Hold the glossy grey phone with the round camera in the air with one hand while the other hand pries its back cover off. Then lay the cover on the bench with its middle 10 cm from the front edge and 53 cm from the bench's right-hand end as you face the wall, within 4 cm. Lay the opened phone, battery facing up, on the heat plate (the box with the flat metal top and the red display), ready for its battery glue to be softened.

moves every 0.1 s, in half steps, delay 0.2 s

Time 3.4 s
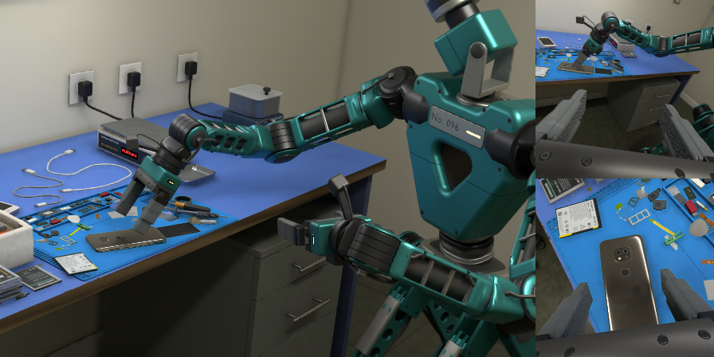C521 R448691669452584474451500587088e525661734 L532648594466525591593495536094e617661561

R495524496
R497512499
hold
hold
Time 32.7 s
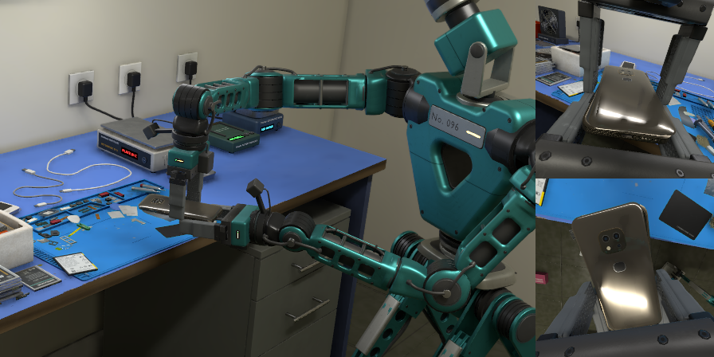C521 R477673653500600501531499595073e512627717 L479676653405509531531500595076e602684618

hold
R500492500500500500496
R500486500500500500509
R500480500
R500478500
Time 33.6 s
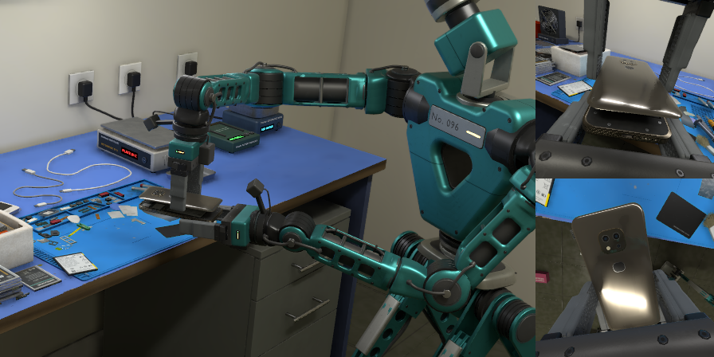C521 R477667653500600501531499595073e511623717 L479676653405509531531500595076e602684618

R522462562499492498500
R529486589500488500500e508494597
R535502601500486500500e519490609 Le500500500
R537504600499484498500
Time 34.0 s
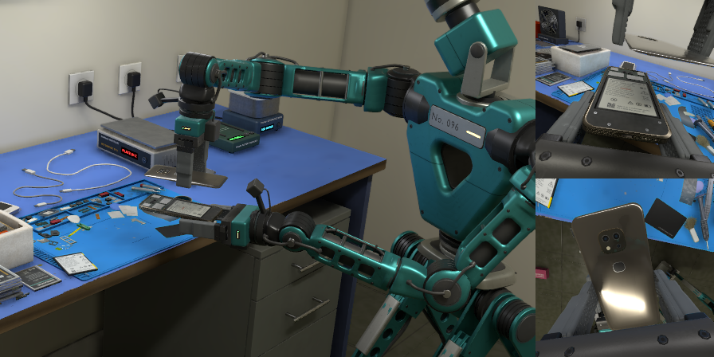C521 R481658663500600501526499596073e512621731 L479676653405509531531500595076e602684618

R537508600501484497500
R534514600502486499500
R534520600500486500500
R533524598499486498500
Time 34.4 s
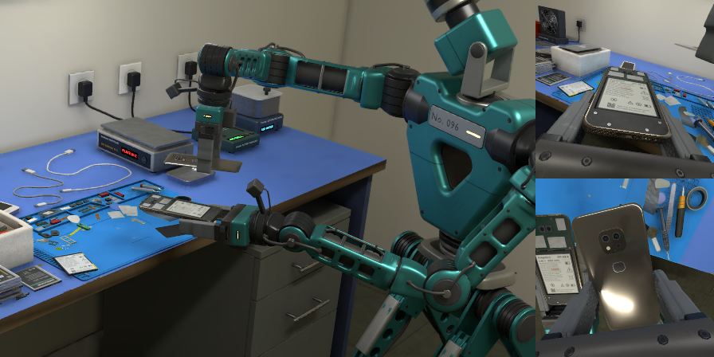C521 R488659686500600500515500599073e520621753 L479676653405509531531500595076e602684618

R533528598501486497500
R533532595502486499500
R534536592500486500500
R532538594500486500500
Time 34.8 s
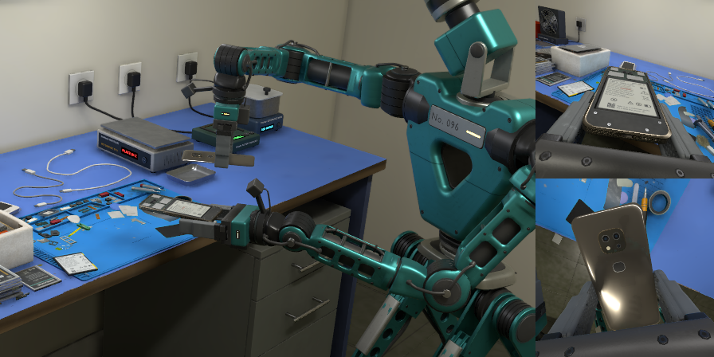C521 R496665707500600500504500600073e534622772 L479676653405509531531500595076e602684618

R532538594500486500500
R531538592500486500500
R531540592500488500500
R530544590500488500500
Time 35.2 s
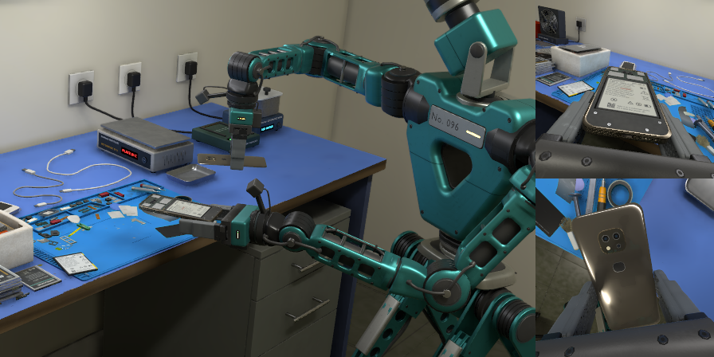C521 R503673728500600500494500600073e552619786 L479676653405509531531500595076e602684618

R528558580500488500500
R523572564500490500500
R513576539e514498503
R505572518e494506499
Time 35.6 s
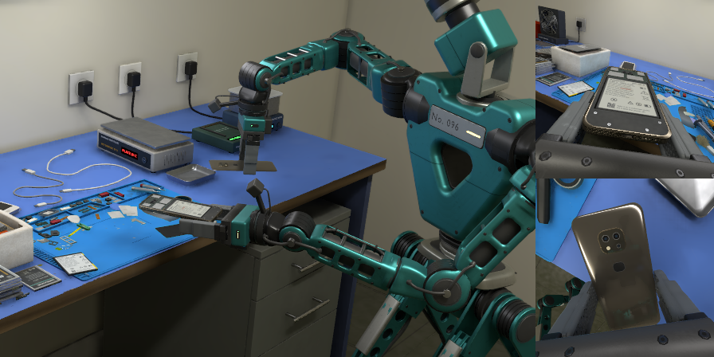C521 R509685746500600500484500599073e567614791 L479676653405509531531500595076e602684618

R501554504
R500536500
R502516499
R500504500500498500500
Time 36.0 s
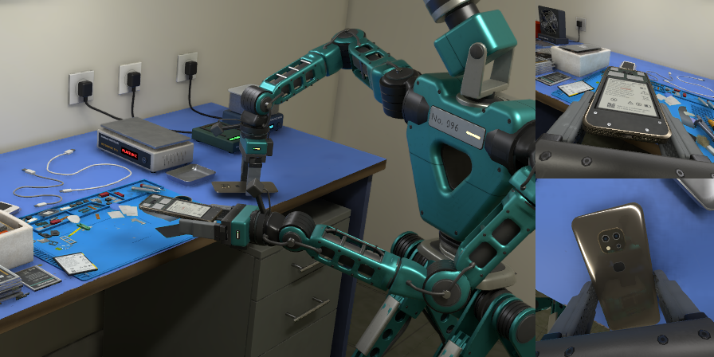C521 R511699750500600500483500599073e565615791 L479676653405509531531500595076e602685618

hold
R500502500500500500500
hold
hold
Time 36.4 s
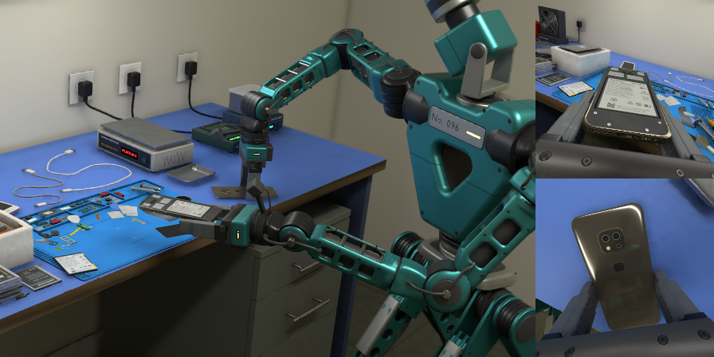C521 R511700750500600500483500599073e565615790 L479676653405509531531500595076e602685618

R500502500500500500516
hold
hold
hold
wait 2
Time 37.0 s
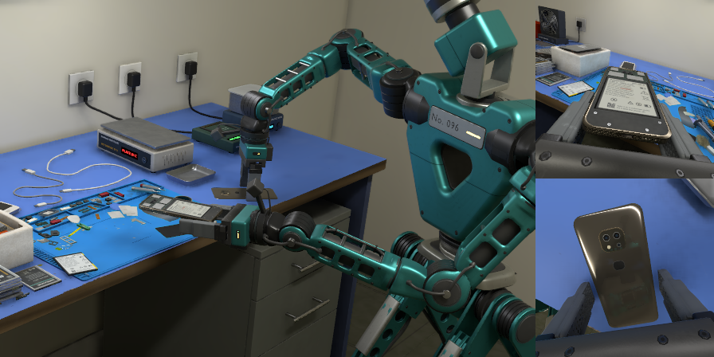C521 R511700750500600500483500598088e565615790 L479676653405509531531500595076e602685618

hold
hold
R500484500
R499464498
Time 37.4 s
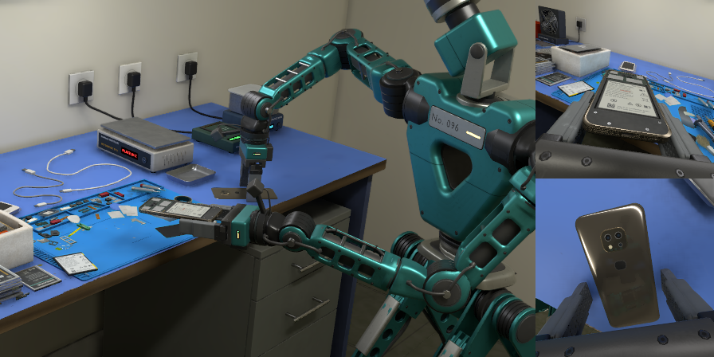C521 R511700750500600500483500598089e565615790 L479676653405509531531500595076e602685618

R495440489499502503500
R490424478501504504500
R482424454500506507500
R474430434500508512500
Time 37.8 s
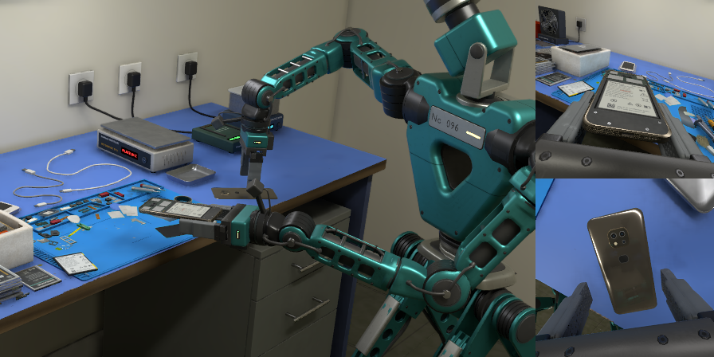C521 R510688747498600500484500599089e567614791 L479676653405509531531500595075e602685618

R468440418502512513500
R467448412502514513500
R467452412502512513500
R467452412501512516500
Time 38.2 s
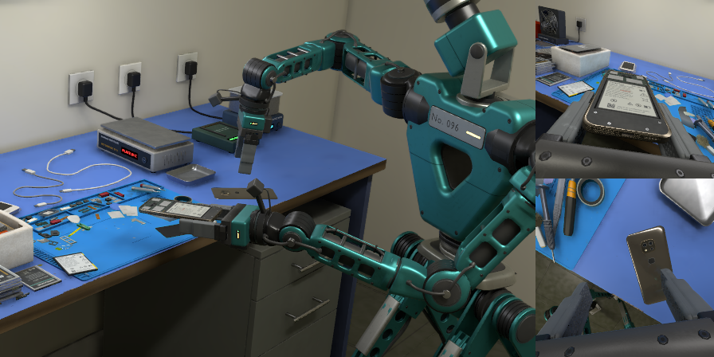C521 R503674731489599502493498600089e556618787 L479676653405509531531500595075e602685618

R464452411501512516500
R463454410501512516500e415508436 Le500498500
R464460409501514516500
R465464406501514516500
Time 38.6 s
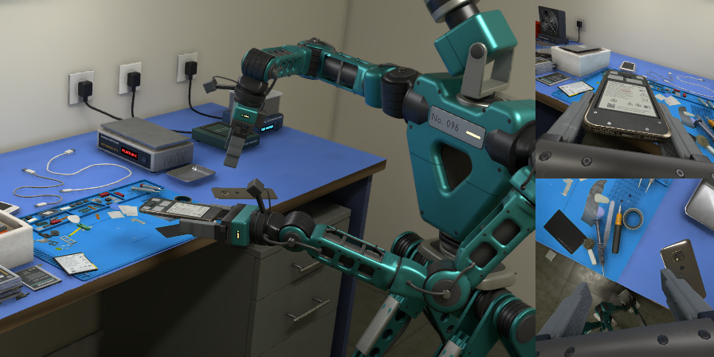C521 R495664711478597504502496600089e537622775 L479676653405509531531500595075e602685618

R464474404501514516500
R461480404502514518500
R463488403500514519500
R462494401500514519500
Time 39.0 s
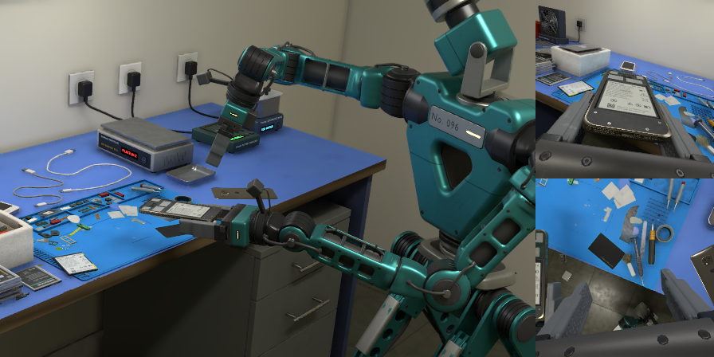C521 R487657690466594509514496599089e521622755 L479676653405509531531500595075e602684618

R463502403502512518500
R463506403502512518500
R464514404502514518500
R467524412501512516500
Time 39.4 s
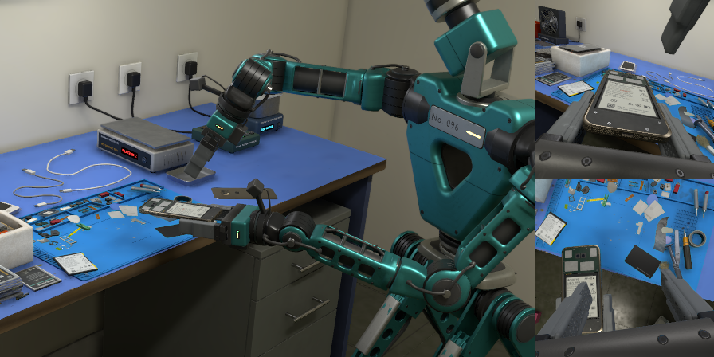C521 R479657668455588514525497597089e513623732 L479676653405509531531500595075e602684618

R478548440500508512500
R490564473
R496558493
R497540499498500501500
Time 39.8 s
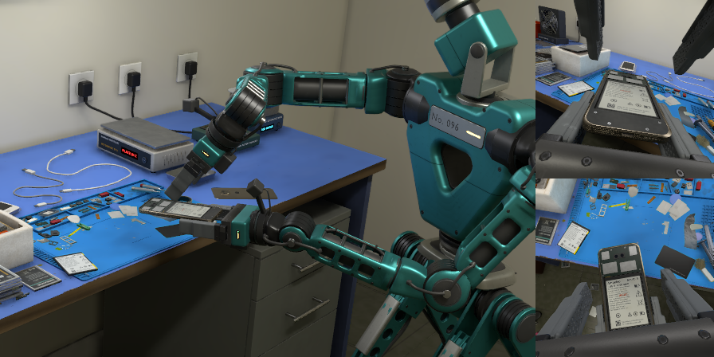C521 R474666655449584518532498595089e512626717 L479676653405509531531500595075e602684618

R500520500
hold
hold
hold
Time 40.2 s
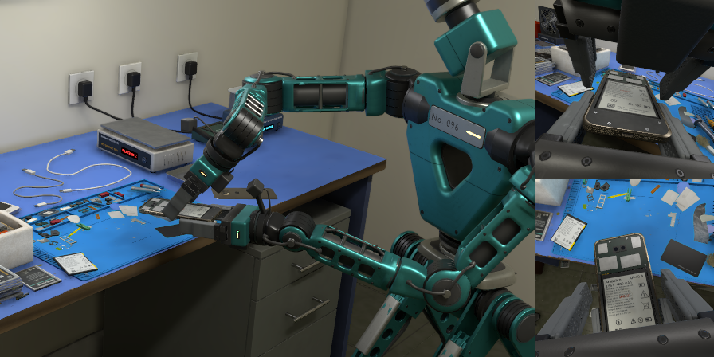C521 R474672655449584518532499595089e512629718 L479676653405509531531500595075e602684618

R500500500500498500476
hold
R501500502500500500500
hold
hold
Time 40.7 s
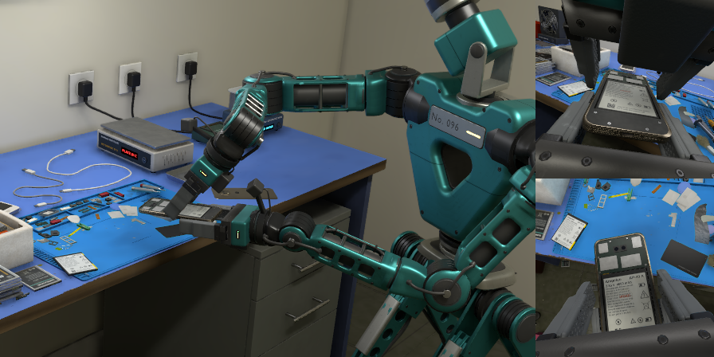C521 R474672655449584518531499595072e512629718 L479676653405509531531500595075e602684618

hold
hold
R500500500500500500504
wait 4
L500500500500500500512
hold
hold
L500500500
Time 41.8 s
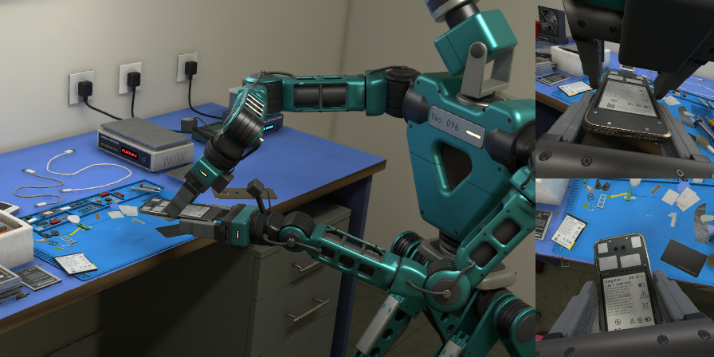C521 R474672655449584517531499595072e512629718 L479676653405509531531500595081e602684618

hold
hold
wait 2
R486490504 L514500496
R470482512 L531498489e527516487
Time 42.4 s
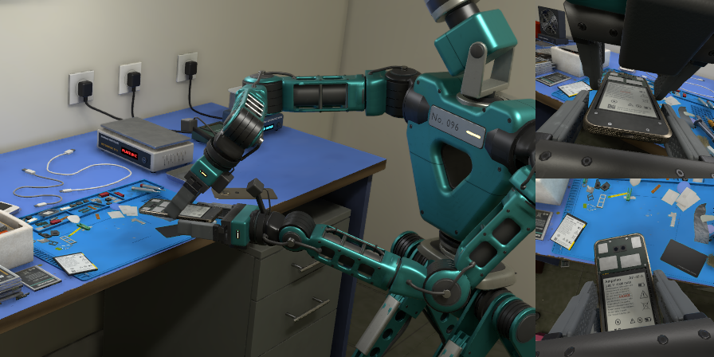C521 R474672655449584518531499595072e512629718 L479676653405509531531500595087e602684618

R459476532500502500500 L553496482e545524481
R453474552500504500500 L568494480e560530490
R461480576498506501500 L573492476e567530497
R473490594498506501500 L570492476e565526505
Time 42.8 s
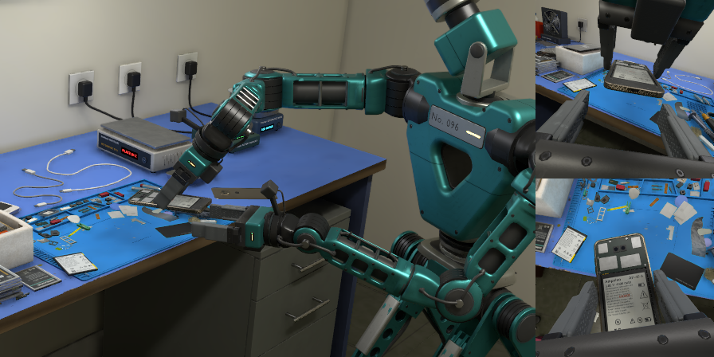C521 R465667662449584518532499595072e512627723 L490675649405509531531500595087e611689616

R483498602500508500500 L556494480
R486500602502508499500 L537498488
R486500602502508499500 L517498494
R484498604500508500500 L506500498
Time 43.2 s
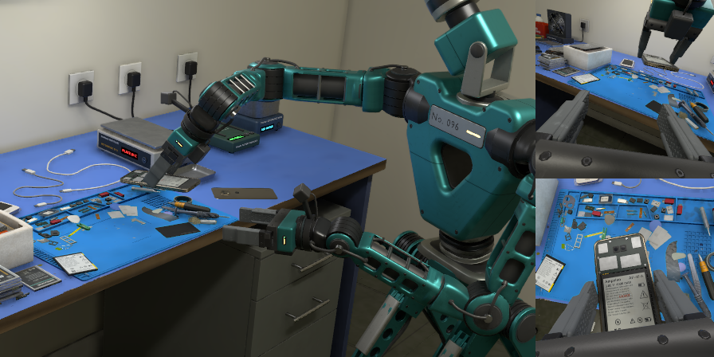C521 R460666683450584521537499593072e515626740 L502674645405509531531500595087e622694616

R484498604500508500500e532488575
R486500602500510500500
R487498601500510500500
R486498602501508502500
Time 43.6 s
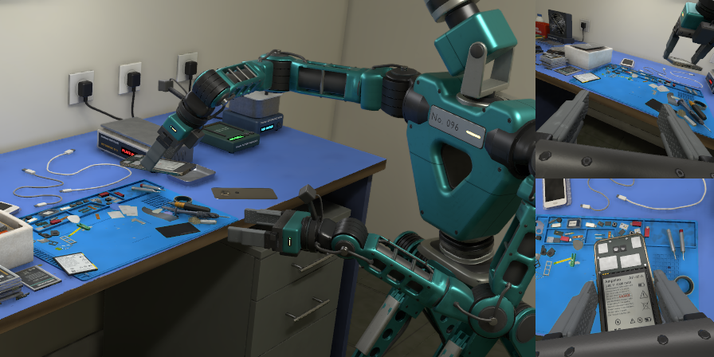C521 R457666706452584524543500590072e522624756 L503674645405509531531500595087e623694616

R486498602501508502500
R486500602500508500500
R486498602500508500500
R486498602500508500500
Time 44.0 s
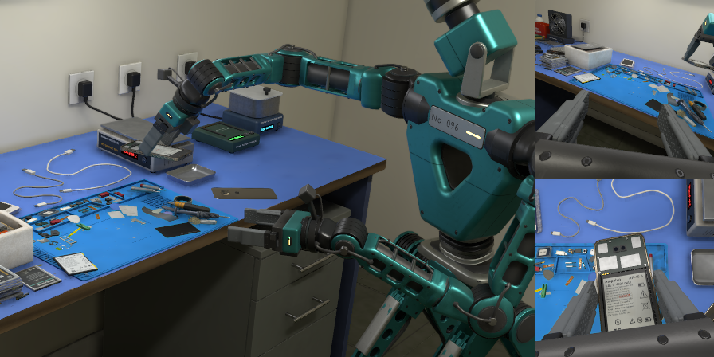C521 R454666729453584527549500587072e530624768 L503674645405509531531500595087e623694616

R486498602500508500500
R484498604500508500500
R486498602500508500500
R484498601501510502500
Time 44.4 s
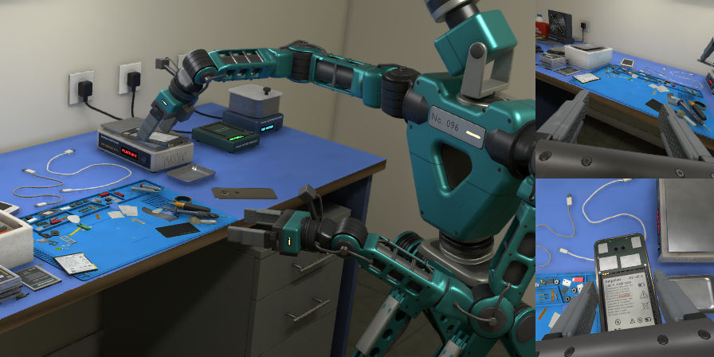C521 R451666752455584529554500584072e537622775 L503674645405509531531500595087e623694616

R484498601501510502500
R486500602500508500500
R487498601500508500500
R487498601501508502500
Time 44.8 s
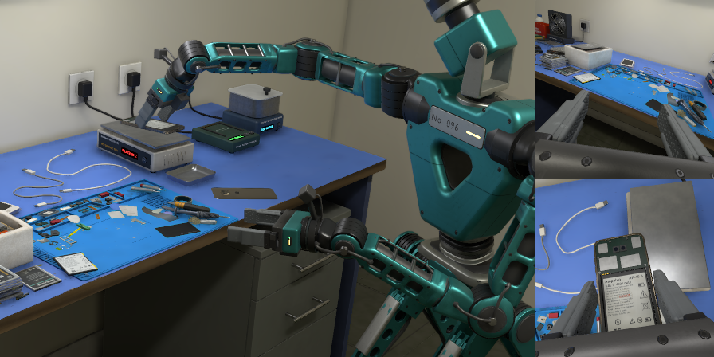C521 R447666774457584532560500580072e541622779 L503674645405509531531500595087e623694616

R485508598500508500500
R486522592500508500500
R490540561
R496550531501502502500
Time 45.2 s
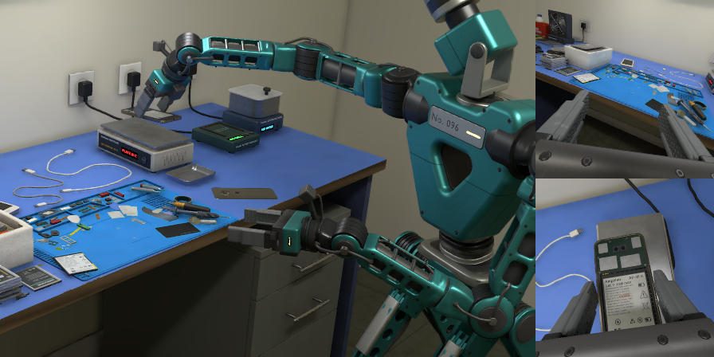C521 R444668796459584534564500577072e541622778 L503674645405509531531500595087e623694616

R499546510
R501532502
R501516497
hold
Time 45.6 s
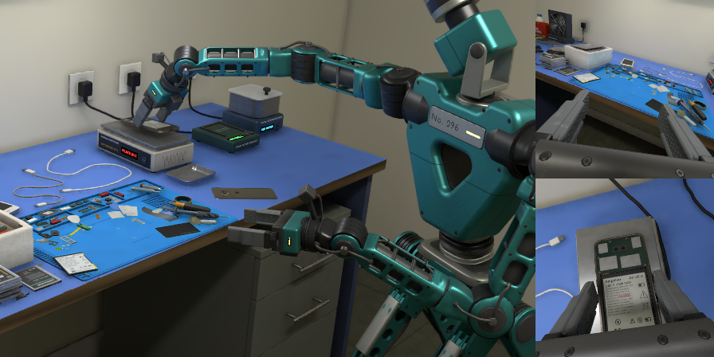C521 R444678800459584535565500576072e540624777 L503674645405509531531500595087e623694616

hold
hold
R500502500
R500506500
R500510500499500498500
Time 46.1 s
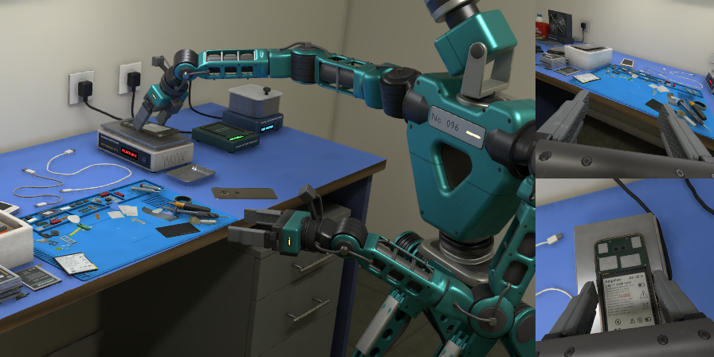C521 R444678800458584535565500576072e540624777 L503674645405509531531500595087e623694616

R500512500
R500512500
R500500500
hold
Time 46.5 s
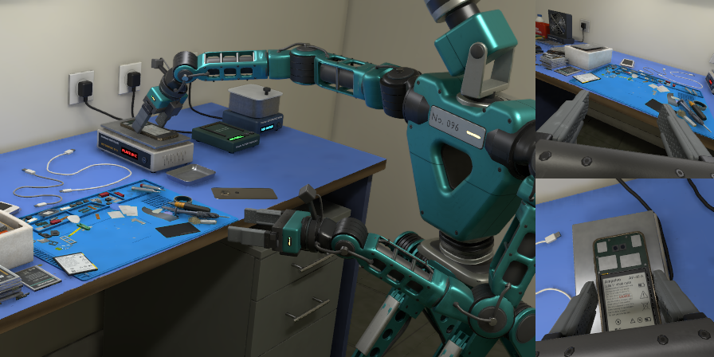C521 R444680800459584536565500576072e539624777 L503674645405509531531500595087e623694616

hold
hold
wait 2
R500500500500500500517
hold
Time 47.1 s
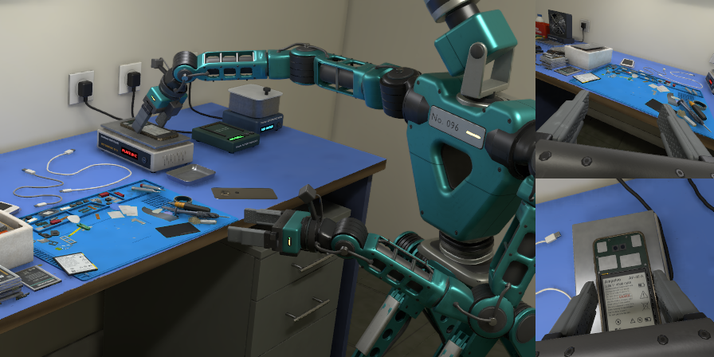C521 R444680800459584535565500576072e539624777 L503674645405509531531500595087e623694616

hold
hold
hold
hold
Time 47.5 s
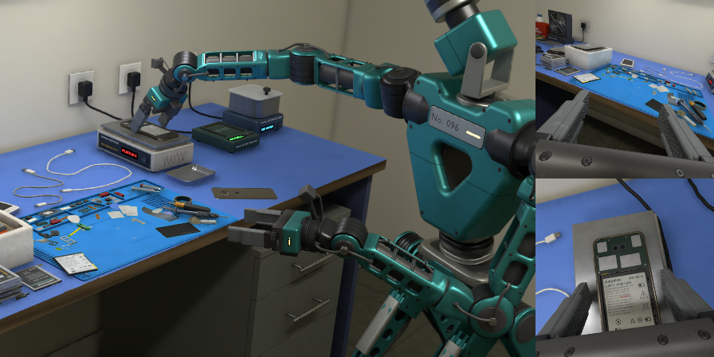C521 R444680800459584535565500576089e539624777 L503674645405509531531500595087e623694616

R503484498
R507462496
R514438489
R523424480
R531418475
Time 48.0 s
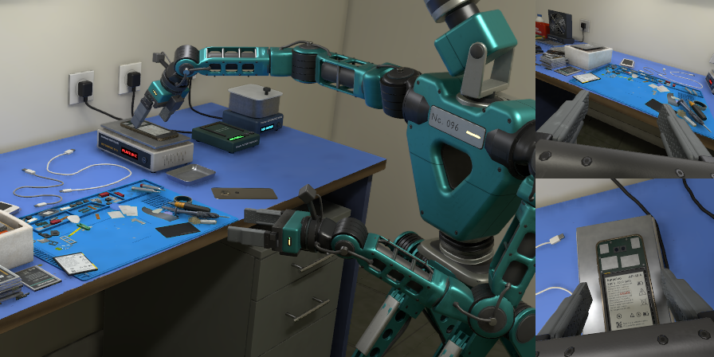C521 R445672799459584535565500576089e541623779 L503674645405509531531500595087e623694616

R534422471
R528440477
R518460484
R507482493
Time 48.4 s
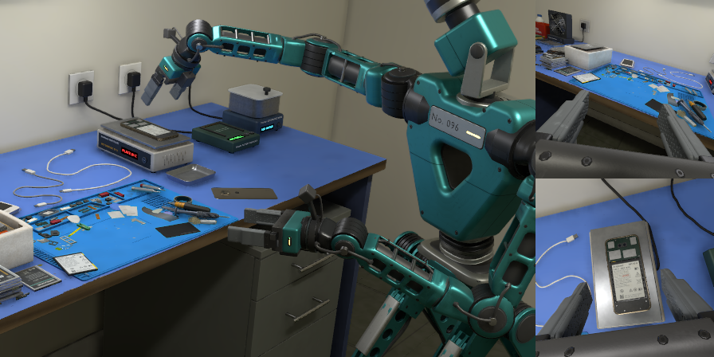C521 R452656793459584535565500576089e547620783 L503674645405509531531500595087e623694616

hold
R500500500
hold
hold
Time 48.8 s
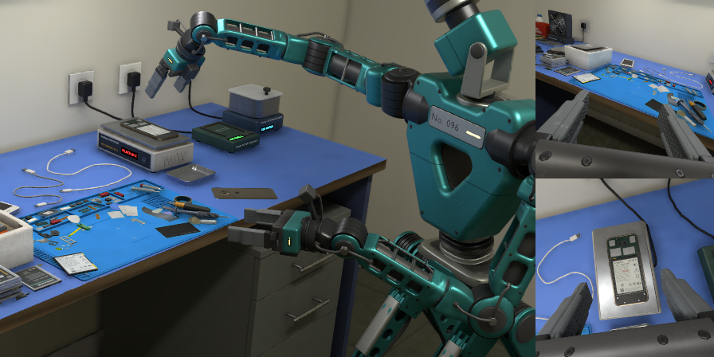C521 R453653792459584535565500576089e547620783 L503674645405509531531500595087e623694616

hold
hold
hold
hold
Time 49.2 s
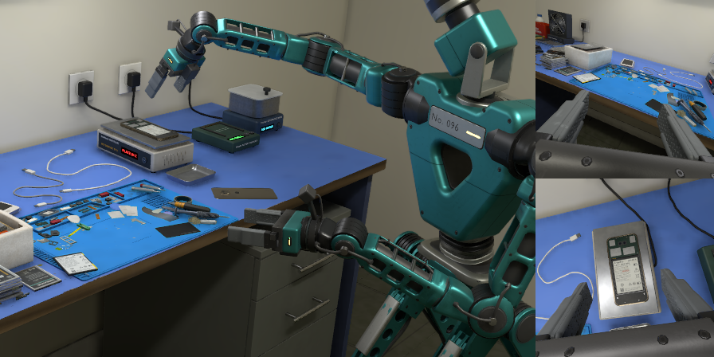C521 R453653792459584535565500576089e548620783 L503674645405509531531500595087e623694616

hold
hold
hold
hold
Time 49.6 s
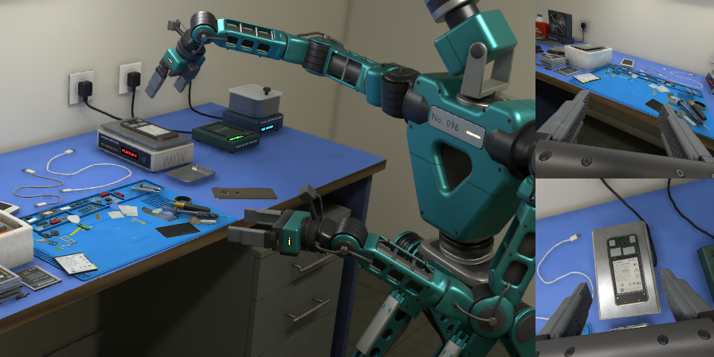C521 R453653792459584535565500576089e548620783 L503674645405509531531500595087e623694616

done
